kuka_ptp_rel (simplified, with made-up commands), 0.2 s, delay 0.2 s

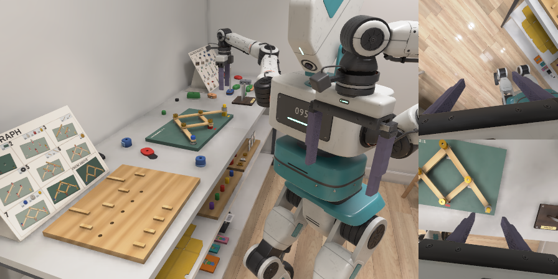R joints 73 139 -73 54 -83 102 -24, -137 -752 968, 0 0 -100, -85 -53 0, 70. L joints -9 138 37 104 -38 94 -143, 349 269 1107, 0 0 -100, 0 -100 0, 128. Torso joints 268. Base. Camera 867 576 1442, -51 -75 -43, -82 57 -2

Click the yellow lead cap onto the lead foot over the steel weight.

R: PTP_REL {A1 0.07, A2 -0.07, A3 -0.13, A4 -0.23, A5 -0.05, A6 -0.08, A7 -0.20}
